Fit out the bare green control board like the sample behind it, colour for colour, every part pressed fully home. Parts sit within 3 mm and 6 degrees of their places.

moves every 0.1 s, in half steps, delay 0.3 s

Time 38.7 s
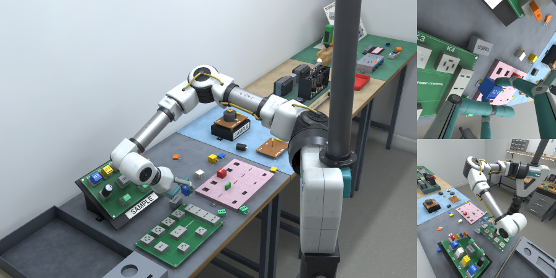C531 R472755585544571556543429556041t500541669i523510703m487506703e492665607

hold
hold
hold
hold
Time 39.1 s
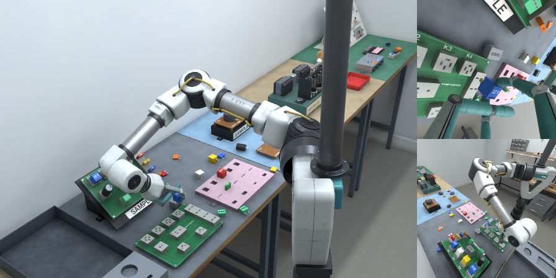C531 R466755578544571556544429556041t500541669i523510703m487506703e486665600

hold
hold
hold
hold
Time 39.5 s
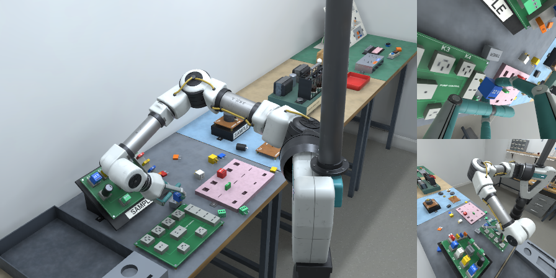C531 R466756579544571555544430556041t500541669i523510703m487506703e486665600

hold
R501500498
R496514494500498500500
R493530492500496500500
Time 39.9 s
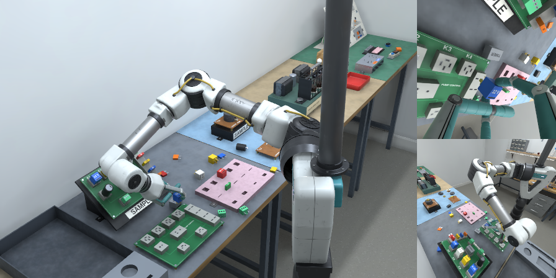C531 R466755578543571555544430556041t500541669i523510703m487506703e486665600

R494540490
R495538493
R500524496
hold
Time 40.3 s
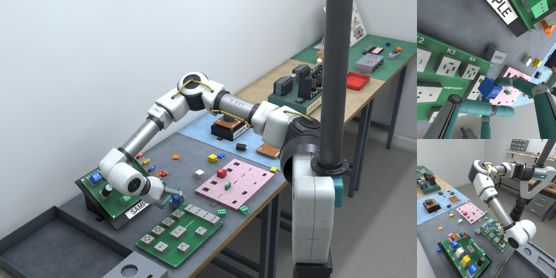C531 R465759577543571556543429557041t500541669i523510703m487506703e485666599

hold
hold
hold
hold
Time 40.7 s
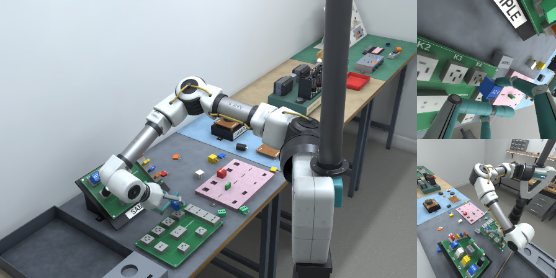C531 R465763577543571556542429557041t500541669i523510703m487506703e484669597

hold
R500496496
hold
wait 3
R507502495496490498500
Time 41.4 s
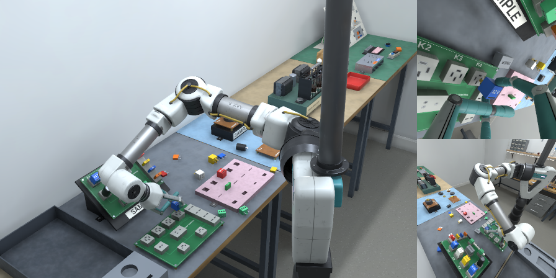C531 R465763577543571556542430557041t500541669i523510703m487506703e483669597

R513508493493482496500
R513514493495482497500
R508518497496490498500
R504518497
R501514498
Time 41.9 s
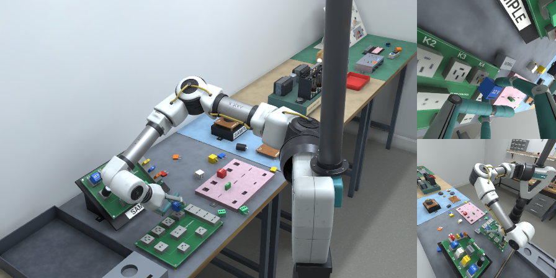C531 R466765576539572557537431562041t500541669i523510703m487506703e484669598

R502508496
hold
hold
hold
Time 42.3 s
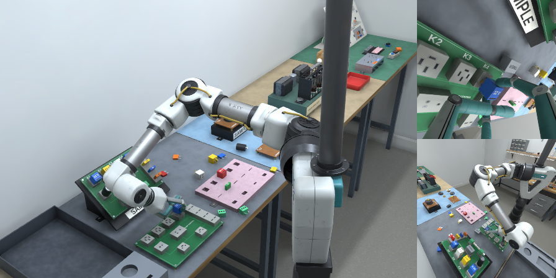C531 R466767576539572557536431563042t500541669i523512703m487508703e483671597

Rt500489510
Rt500484513
Rt500483513
Rt500487509
hold
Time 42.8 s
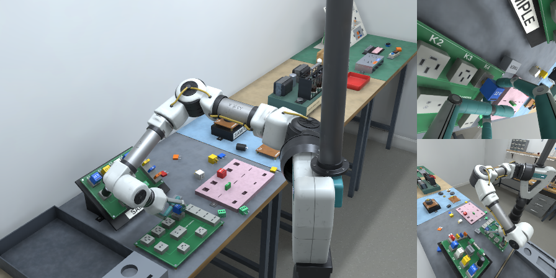C531 R466768576539572557536431563038t500534676i523513703m487508703e483671597

hold
Rt500495503
hold
hold
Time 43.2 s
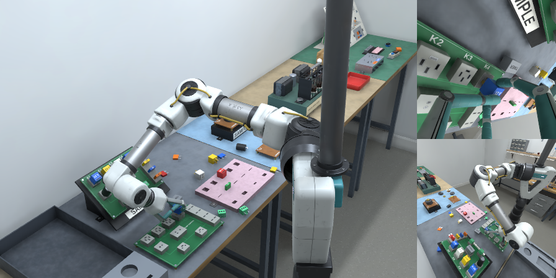C531 R466767576539572557536431563028t500520686i523512703m487508703e483671597

R503504499t500497502
R503506499500498500500t500496503
R503510499t500495504
R503514499t500493505
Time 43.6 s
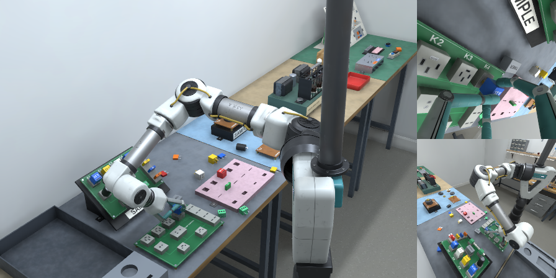C531 R466767576539572557536431563027t500519687i523512703m487508703e483671597

R504520502t500491506
R504524502t500488507
R503528504
R504530504t500494503
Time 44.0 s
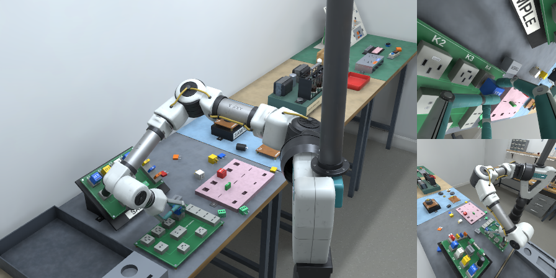C531 R466768576538572558535431563028t500519687i523512703m487508703e483671597

R505534507t500489505
R506532505t500484508
R505524503t500482511
Rt500482511
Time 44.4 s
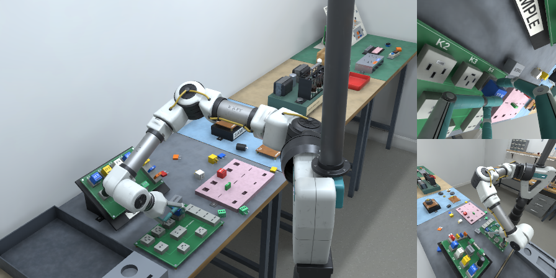C531 R465770575538572558535430563032t500525684i523513703m487509703e482673596

R505506503t500482511
R505492503
R505482503
R504476500
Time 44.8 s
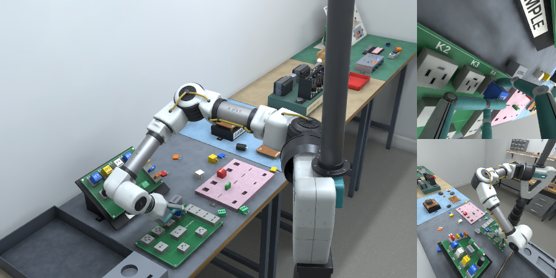C531 R465772576538572559535430562035t500529680i523513703m487509703e482674596

R504480497t500489508
Rt500489507i491500498m509502498
Rt500490507
Rt500490506i490501498
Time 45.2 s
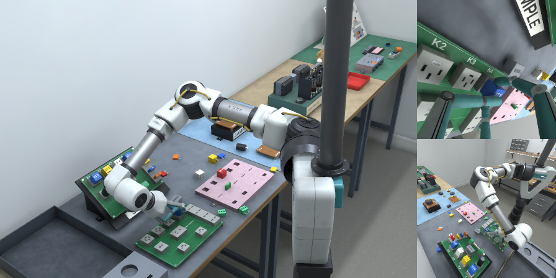C531 R466770576538572558535431563027t500520685i523508703m487505703e483673597

Rm509501498
R502498496t500506495i503502500m489506500
Rt500518488i505502500
Ri505503500m489505500
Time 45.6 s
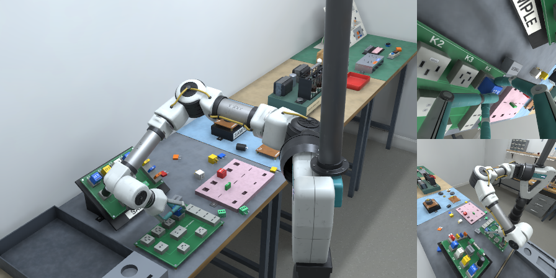C531 R466769576538572558535431563024t500516690i523508703m487505703e483672597

Ri502502499m494504499
Ri498502498m498502498
Ri497502498m500502498
Ri498502498
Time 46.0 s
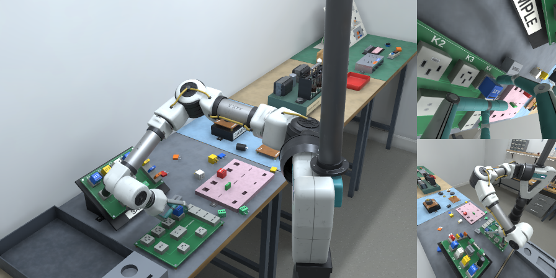C531 R466769576538572558535431563048t500533678i528511703m476512703e483672597

Rm500501499
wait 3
R505486513498514504500
R507476530495530506500
R511474555491550509500
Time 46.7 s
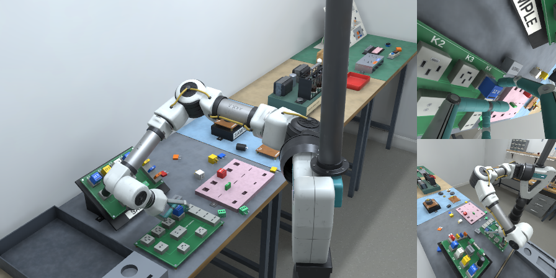C531 R466769576538572558535431563049t500534678i525514700m475514700e483672597

R514480574488560512500e574496584
R518486589488566514500e586494587
R523490598489568517500e597500588
R525492602492568516500
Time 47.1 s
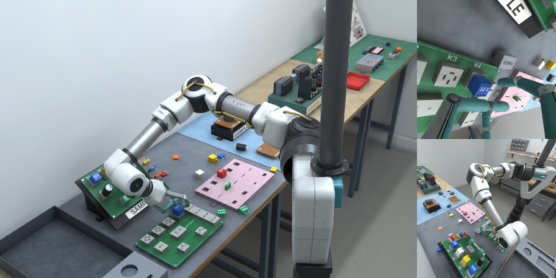C531 R467766582546576547550435557048t500534678i525514700m475514700e488671603

R529494604494566517500
R527494603496566518500
R529494604499566520500
R529494604502566519500
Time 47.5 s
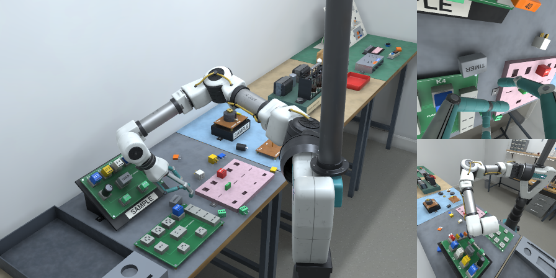C531 R472765598552583520575444535048t500534678i525514700m475514700e505670619

R530494602503566517500
R532496598505566518500
R532496598505566516500
R532498594507566517500
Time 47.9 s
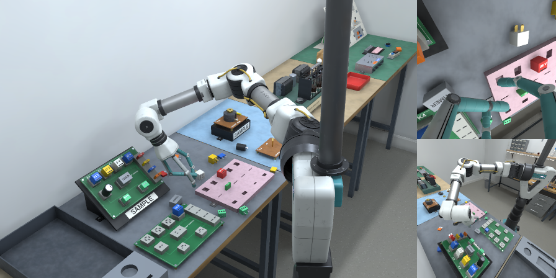C531 R477765617545589497589455496048t500534678i525514700m475514700e529673632

R529498590510566516500
R525500580511562514500
R523502565512556512500
R518510549509544509500
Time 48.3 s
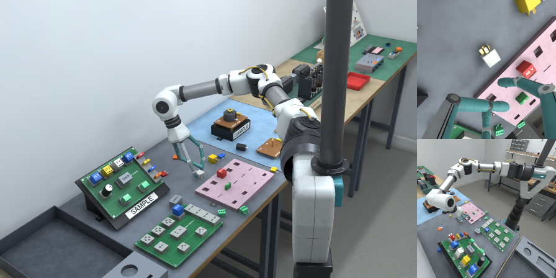C531 R481765632533593485585464463048t500534678i525514700m475514700e542675636

R513514533508534506500
R507510517
R504504504504508502500
hold
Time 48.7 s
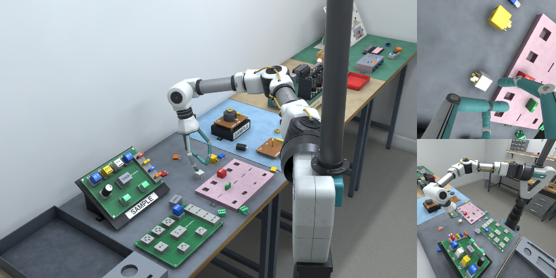C531 R484767644521596482571472435048t500534678i525514700m475514700e554677637

hold
R502496496
hold
hold
